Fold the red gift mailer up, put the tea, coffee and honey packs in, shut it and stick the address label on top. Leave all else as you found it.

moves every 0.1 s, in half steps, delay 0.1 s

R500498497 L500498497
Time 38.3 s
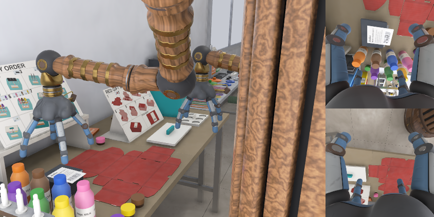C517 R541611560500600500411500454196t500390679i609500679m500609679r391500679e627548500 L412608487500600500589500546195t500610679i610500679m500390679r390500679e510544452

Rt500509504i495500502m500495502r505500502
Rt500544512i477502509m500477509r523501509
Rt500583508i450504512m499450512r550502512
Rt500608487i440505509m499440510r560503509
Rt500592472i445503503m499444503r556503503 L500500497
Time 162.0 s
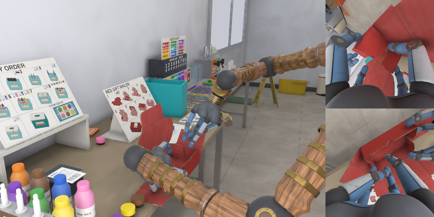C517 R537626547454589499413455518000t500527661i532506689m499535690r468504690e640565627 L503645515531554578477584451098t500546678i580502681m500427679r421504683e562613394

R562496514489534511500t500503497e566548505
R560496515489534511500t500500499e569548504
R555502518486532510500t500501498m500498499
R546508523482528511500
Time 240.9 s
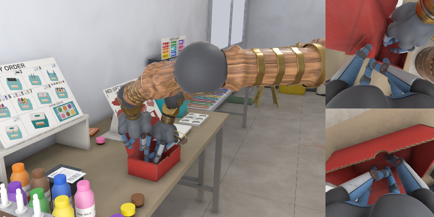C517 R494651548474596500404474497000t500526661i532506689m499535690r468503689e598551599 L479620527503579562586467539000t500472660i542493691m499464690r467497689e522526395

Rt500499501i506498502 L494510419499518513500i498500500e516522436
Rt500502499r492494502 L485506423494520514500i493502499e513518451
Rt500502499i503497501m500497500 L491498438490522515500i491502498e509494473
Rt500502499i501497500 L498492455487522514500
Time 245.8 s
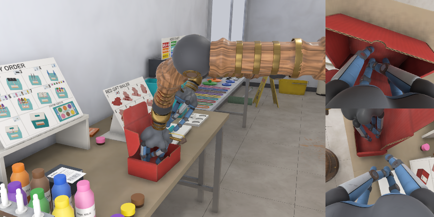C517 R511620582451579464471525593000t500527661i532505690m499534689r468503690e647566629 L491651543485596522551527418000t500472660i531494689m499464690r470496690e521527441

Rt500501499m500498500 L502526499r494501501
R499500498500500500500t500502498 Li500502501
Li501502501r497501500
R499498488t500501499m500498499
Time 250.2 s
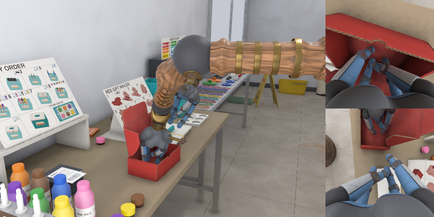C517 R516618584458586470459511591000t500528661i532506690m499535690r468503690e646557632 L490651543485596523550527418000t500472660i529495688m499464690r471496690e521527441

Rm500499499 Li520502504r486506502
Rm500498500 Li519502504
Rt500501499 Li521502504r486505502
Rm500497500 Li518502503r485505502
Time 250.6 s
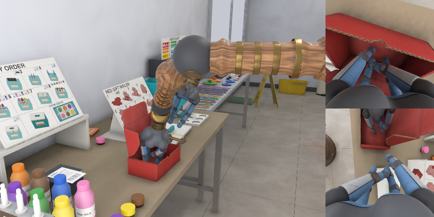C517 R516618583458586470459511591000t500528660i532506690m499536690r468503690e646557632 L490651543486596523550527418000t500472660i529495689m499464690r470497690e521527441

R499502496m501500500 Li518502503r485505502
Rm500498500 Li516502503r485505502
Li514503502r485504502
Rm500498500 Li515503502r485504502
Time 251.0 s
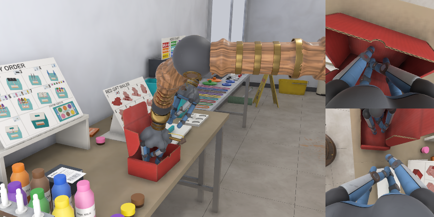C517 R516618583458586470459511591000t500528660i532506690m499537690r468503690e646557631 L490651543486596523550527418000t500472660i532494690m499464690r468497690e521527441

Rm500496499 Li520503503r485504501
R500498500m500495499 L505524496r485504501
R514480506 L509494495r485503501
R531458516e527476515 L515456494499498498500r485503501e500470492
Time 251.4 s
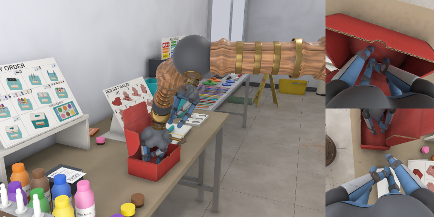C517 R516618583458586470459511591000t500527661i532506690m499536690r468503690e647557632 L490651543486596523550527418000t500472660i535494690m499464690r466498690e521527441

R543446521502498499500e532466518 L523418494502496499500i508503501r490500500e502440483
R550442524503496497500t500501499m500497499 L532396489502494501500i489499499r499497500e502426479
R551448527507494494500 L528406467504490501500i483498497r501496500e502432456
R546454531510492491500 L517424439508486500500i484498497r501497500e502440431
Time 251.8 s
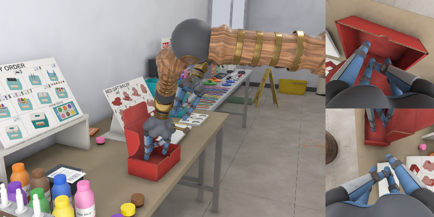C517 R525607589460587472458510590000t500527661i532506690m499535690r468503690e655549637 L496634542485596523553528420000t500472660i545497692m499464690r463498691e521511434

R542458532512492491500m500498499 L501444415512482497500e502452408
R542458534514492490500 L494458404515480494500i498499499e505464397
R545458535514492490500 L491472407514474492500i498500499e507478405
R546458533514490490500 L493482421511470489500i507500501e507494419
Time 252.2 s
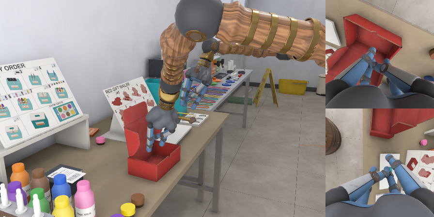C517 R535597597467592478453504588000t500528661i532506690m499535689r468503690e660538639 L496622524483594530565534432000t500472660i524495688m499464690r463496691e523500413

R547458537514490490500t500501499m500498500 L493490436510468485500e506504432
R547458537513492488500 L492496442510468483500e506508440
R545458535513492488500 L491496444510468483500e506512446
R545458535514492490500 L491494444508470483500e508510446
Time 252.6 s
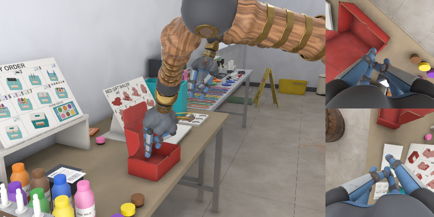C517 R546588606475596485448499585000t500528660i532506690m499536690r468503690e665527640 L494620511485593533582530452000t500472660i524495688m499464690r463496691e525499398

R546458533514490490500 L495492437506470484500e512504445
R547456535514490490500 L501490429503472487500
R547456535512492491500 L513482420493486491500e518504437
R547458535512492491500 L526474412482502497500e520496445
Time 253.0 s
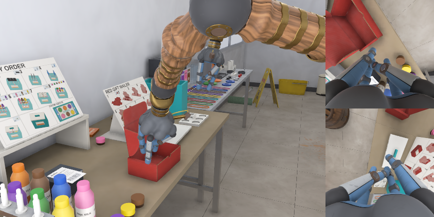C517 R556579614482598494442494581000t500528661i532506690m499535690r468503690e671518641 L493618496488594533593522472000t500472660i524495688m499464690r463496691e529498385

R547458535513492488500 L533470408475512501500e522492451
R547458535513492488500 L537468409471516502500e521496455
R542462532512492491500 L535470416471516502500e517502458
R537466527512494492500 L530474428476514502500e514502469
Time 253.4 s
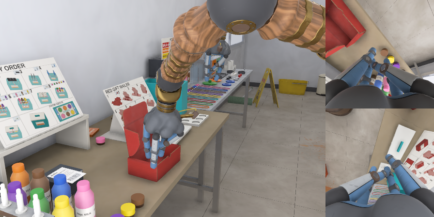C517 R566570622489599502436492577000t500528661i532506690m499535690r468503690e677509640 L501612476490598517591517461000t500472660i524495688m499464690r463496691e535496373

R528476519509496493500 L521482447482510501500e509506479
R518484512505496496500 L513490465487506499500e501512489
R508492506 L508494483492504500500e498510499
hold
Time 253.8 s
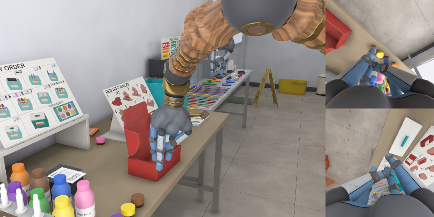C517 R571566626492599507433489574000t500528661i532506690m499535690r468503690e679506639 L504609466489599507588513454000t500472660i524495688m499464690r463496691e537497368

hold
hold
hold
hold
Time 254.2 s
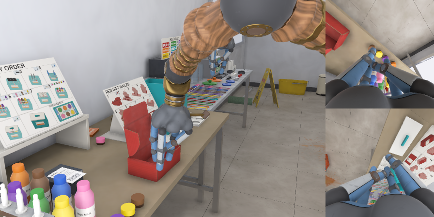C517 R571566626493599507433490574000t500528661i532506690m499535690r468503690e679506639 L505608466489599506587512453000t500472660i524495688m499464690r463496691e537497369

R503498497 L501500496
hold
R504498499
L501498498
hold
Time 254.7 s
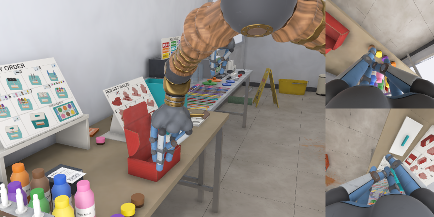C517 R571566626493599507433490574000t500528661i532506690m499535690r468503690e679506639 L504609465489599506587512453000t500472660i524495688m499464690r463496691e537497368

hold
Rt500495502i507494501m501507500r493497501
Rm501483495
Rt500495501i507496501m501483495r493497500
Rt500498498i507499500m500484495r493499500
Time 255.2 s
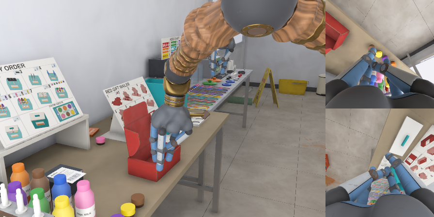C517 R571566626493599507433490574000t500523662i538500691m500530688r462501690e679506639 L504609465489599506587512453000t500472660i524495688m499464690r463496691e537497368

Rt500501494i507500500m500484494r493500500
Rt500505490i507500500m500484494r493500500
Rt500508487i507500500m500484494r493500500
Rt500510483i507500500m500484493r493500499
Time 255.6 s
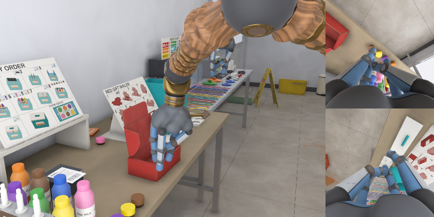C517 R571566626493599507433490574000t500520660i545500691m500523686r455500690e679506639 L504609465489599506587512453000t500472660i524495688m499464690r463496691e537497368

Rt500511482i507500499m500484493r493500499
Rt500511481i507500499r493500499
Rt500511479i507500499m500484493r493500499
Rt500511479i507500499r493500499
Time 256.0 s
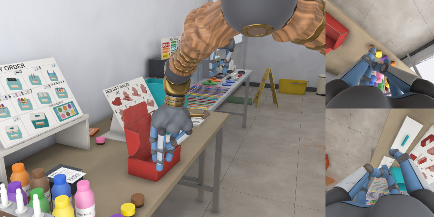C517 R571566626493599507433490574000t500524651i553500690m500521685r447500689e679506639 L504609465489599506587512453000t500472660i524495688m499464690r463496691e537497368

Rt500510478i507500499r493500499 Lt500505503i507505502m501493500r493504501
Rt500510479i507500499r493500498 Lt500505502m501517495
Rt500509481i507500498m500484493r493500498 Lt500505501i507504502m501517495r493503501
Rt500509482i507500498m500484493r493500498 Lt500505500i507501501m500517495r493501501
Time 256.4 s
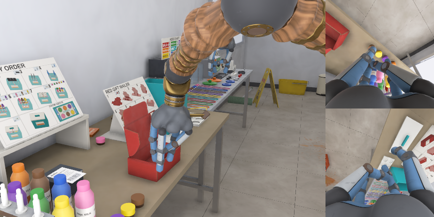C517 R571566626493599507433490574000t500526643i561500689m500522685r440500687e679506639 L504609465489599506587512453000t500476662i529499690m500469688r457500692e537497368

Rt500508479i507500498m500484493r494500498 Lt500500495i507500501m500516494r493500500
Ri506500498r494500498 Lt500496491m500516494r493500500
Rt500507482i506500498r494500498 Lt500492487m500516494r493500500
Ri506500498m500485493r494500497 Lt500490484m500516493r493500501
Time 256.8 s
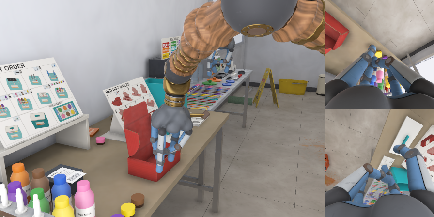C517 R571566626493599507433490574000t500528636i568500686m500521684r432500685e679506639 L504609465489599506587512453000t500480660i530500690m500477686r455500692e537497368

Rt500506487i506500497m500485493r494500497 Lt500489482m500516493
Rt500506489i506500497m500485493r494500497 Lt500489481r493500500
Ri506500497m500485492r495500497 Lt500489480m500516493r493500500
Rt500506488i506500497r498500498 Lt500489479r493500500
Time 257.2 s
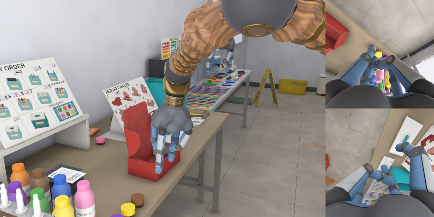C517 R571566626493599507433490574000t500529633i575500683m500519682r426500681e679506639 L504609465489599506587512453000t500476651i530500690m500479685r449500692e537497368

Ri503500497r500500498 Lt500490478r493500500
Ri500500498m500485492r501500499 Lt500490479r493500499 E498500
Ri497500498m500485492 Lm500516493r493500499 E481498
Rt500504492i497500499 Lt500491481r493500499 E453495
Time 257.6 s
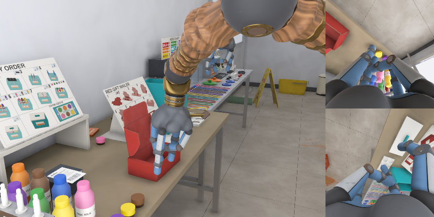C517 R571566626493599507433490574000t500531630i578500680m500516680r425500679e679506639 L504609465489599506587512453000t500474643i530500690m500478685r441500692e537497368

Rt500504494m500485492 Lt500492479m500516493r493500499 E423493
Rt500504494m500486492 Lr493500499 E405491
Rt500504494m500486492 Lr493500499 E408491
Rm500486492 Lm500515493r493500498 E432494
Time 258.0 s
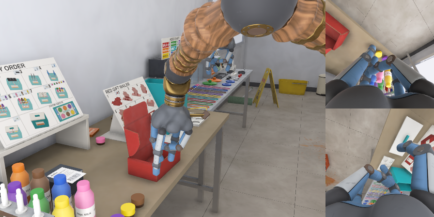C517 R571566626493599507433490574000t500531628i575500679m500514678r425500679e679506639 L504609465489599506587512453000t500472636i530500690m500479684r433500691e537497368

Rt500503494m500486491 Lt500494487m500515493r493500498
Lt500494489m500515493r493500498
Rm500486491 Lt500494489m500515493r498500499
Rt500503496m500486491 Lt500494488m500515492r502500499
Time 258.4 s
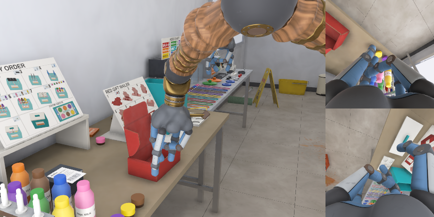C517 R571566626493599507433490574000t500532626i575500679m500511674r425500679e679506639 L504609465489599506587512453000t500471634i530500690m500481682r425500689e537497368

Rm500487491 Lr504500499
Rm500487491 Lt500495489m500515492r504500499
Rt500503496m500487491 Lm500515492r505500499
Rm500487491 Lm500515492r505500499 B501498502
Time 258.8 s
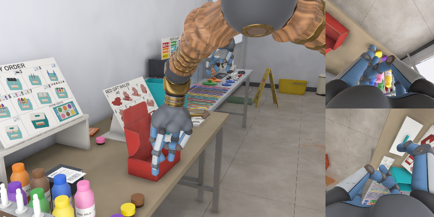C517 R571566626493599507433490574000t500532625i575500679m500509671r425500679e679506639 L504609465489599506587512453000t500470630i530500690m500484680r430500688e537497368

Rm500487491 Lt500496494m500515492r505500499 B505492508
Rm500487490 Lt500496493m500514492r505500499 B511483516
Lm500514492r505500499 B516475524
Rm500488490 Lm500514492r505500498 B521468531
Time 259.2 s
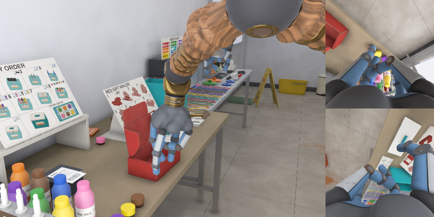C517 R565565628492599508431489571000t500532624i575500679m500506668r425500679e670506647 L504608464489599506589512456000t500469628i530500690m500486678r436500686e541497370

Rm500488490 Lm500514491r505500498 B525462538
Rm500488490 Lr505500498 B529456544
Rm500488490 Lm500514491r505500498 B533452550
Rm500488490 Lt500497496m500514491r505500498 B536449553
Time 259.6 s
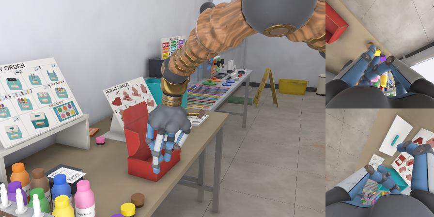C517 R543566635492599506423490562000t500532623i575500679m500504664r425500679e643506667 L502609465489599504594512467000t500468626i530500690m500489675r442500684e550497375

Rm500489490 Lr505500498 B537446556
Rm500489490 Lt500497495m500513491r505500498 B538444557
R503498498m500489490 Lm500513491r505500498 B539443558
Rm500489490 Lm500513491r505500497 B539444557
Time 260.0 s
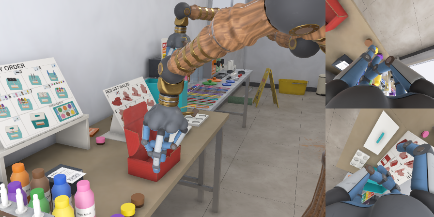C517 R510566638491599505413490548000t500532623i575500679m500502660r425500679e603506687 L499609464488599502598512484000t500468626i530500690m500491672r448500681e562497384

Rm500489490 Lm500513491 B537446556
Rm500489489 Lm500513491 B535450553
R502496495502500499500 Lt500498498m500513490 B532454548
Rm500490489 Lt500498497 B529458543
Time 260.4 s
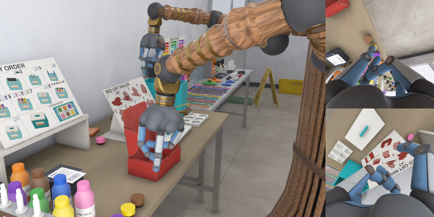C517 R479566636490599503406490533000t500533621i575500679m500500656r425500679e563506699 L496608462488599500599512500000t500468625i530500690m500493669r453500679e572497393

Rm500490489 Lm500512490 B524463537
Rm500490489 Lm500512490 B519470531
Rm500490489 Lm500512490 B514478523
Rm500491489 Lm500512490 B510485515
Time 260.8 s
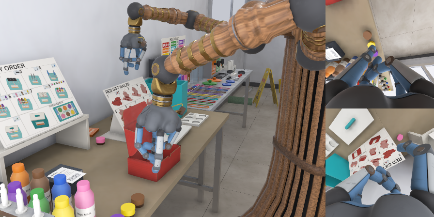C517 R459566632491600502403490523000t500533621i575500679m500498652r425500679e539505703 L495609461488599498599512511000t500469624i530500690m500497664r453500679e577497400

Rm500491489 Lt500497496m500511490
Rm500491489 Lm500511490
Rm500491489 Lt500497498m500511490
Rm500491489 Lm500511490
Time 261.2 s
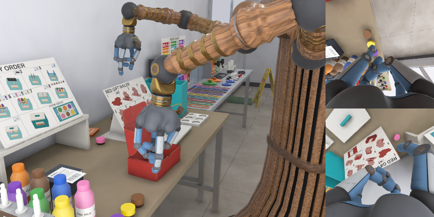C517 R456566631490599502403490521000t500534619i575500679m500497647r425500679e536505703 L494609461488599498598512512000t500468623i530500690m500499660r453500679e577497401

R500500502m500492489 Lm500511489
Rm500492489 L500500502
Rm500492489 Lm500510489
Rm500492489 Lt500498498m500510489
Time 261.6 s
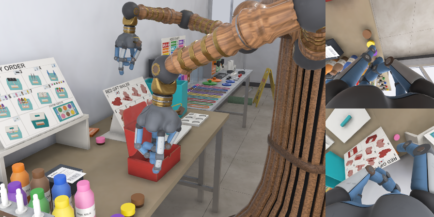C517 R456566631490599502403490521000t500534619i575500679m500496643r425500679e536506703 L494609461488599498598512512000t500468622i530500690m500501656r453500679e577497401

Rm500492489 Lm500510489
Lm500510489
R500498500 Lm500509489
R471506509 Lt500498501m500509489
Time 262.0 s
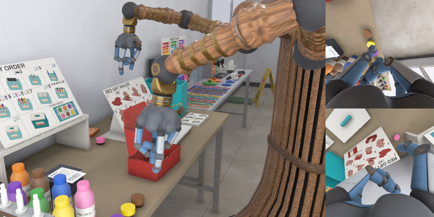C517 R456566631490599502403490521000t500534617i575500679m500496641r425500679e536505703 L495608461488599498598512512000t500467620i530500690m500503651r453500679e577497401

R432514519500498500500 Lt500498502m500509489
R410520522e452518465 Lm500509489
R408520522500498500500e451516461 Lm500509489
R408518522500498502500e451520459 Lm500508489
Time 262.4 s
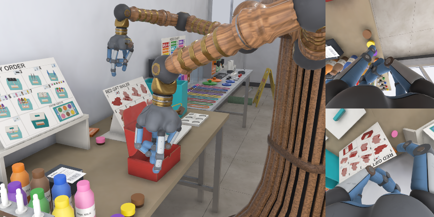C517 R441569635491600502402491520000t500534617i575500679m500496641r425500679e527509697 L494609461488599498598512512000t500467619i530500690m500504647r453500679e577497401

R411516524501498504500e450516455 Lt500499501
R411518524501496504500 Lt500500501m500508489
R411518524 Lm500508489
R416516521 Lt500500503m500508489
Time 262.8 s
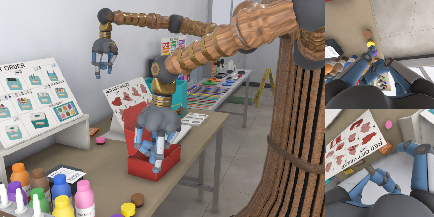C517 R420574640491600501402491518000t500535617i575500679m500496641r425500679e517513688 L495609461488599498598512512000t500466618i530500690m500504644r453500679e577497401

R428514517502498502500e455510442 Lm500508489
R448510514 Lt500499504m500508489
R469504509 Lm500508489
R486500504 Lm500507489
